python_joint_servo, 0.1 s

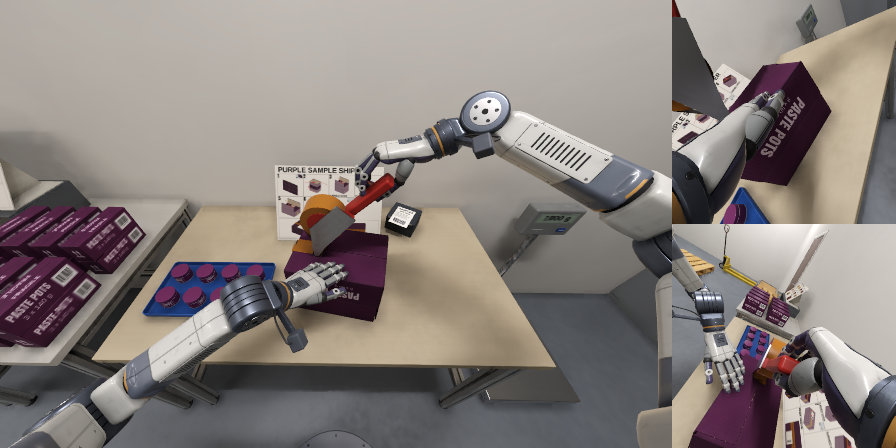R joints 91 48 -76 96 130 -60 -35, 520 -79 413, -9 36 -93, 19 92 34, 19, tips 16 35 124, 21 68 125, 4 71 124, -12 63 121, -28 65 110. L joints 19 35 -44 134 28 -73 20, 405 48 157, 11 -11 -99, -73 67 -16, 34, tips 56 -104 74, 26 -147 92, 3 -159 95, -18 -149 93, -40 -122 85. Torso joints 749. Base. Head 0 43. Camera 131 0 686, 73 0 -68, 0 -100 0
right.servo_j([1.580, 0.840, -1.328, 1.673, 2.268, -1.041, -0.607])
right.gripper.move(0.019)
right.move_thumb(0.016, 0.035, 0.124)
right.move_index(0.021, 0.068, 0.125)
right.move_middle(0.004, 0.071, 0.124)
right.move_ring(-0.012, 0.063, 0.121)
right.move_little(-0.028, 0.065, 0.110)
left.servo_j([0.340, 0.608, -0.770, 2.345, 0.485, -1.276, 0.354])
left.gripper.move(0.034)
left.move_thumb(0.056, -0.104, 0.074)
left.move_index(0.026, -0.147, 0.092)
left.move_middle(0.003, -0.159, 0.095)
left.move_ring(-0.018, -0.149, 0.093)
left.move_little(-0.040, -0.122, 0.085)
torso.move(0.749)
base.move(0.000, 0.000, 0.000)
head.move(0.000, 0.749)

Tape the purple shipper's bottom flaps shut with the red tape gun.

right.servo_j([1.546, 0.913, -1.298, 1.672, 2.304, -1.101, -0.657])
right.gripper.move(0.004)
right.move_thumb(0.021, 0.063, 0.111)
right.move_index(0.020, 0.043, 0.116)
right.move_middle(0.004, 0.058, 0.120)
right.move_ring(-0.012, 0.064, 0.121)
left.servo_j([0.364, 0.593, -0.784, 2.317, 0.511, -1.320, 0.349])
left.gripper.move(0.019)
left.move_thumb(0.056, -0.103, 0.074)
left.move_index(0.027, -0.142, 0.099)
left.move_middle(0.005, -0.152, 0.104)
left.move_ring(-0.018, -0.143, 0.099)
left.move_little(-0.040, -0.123, 0.085)
head.move(0.002, 0.749)
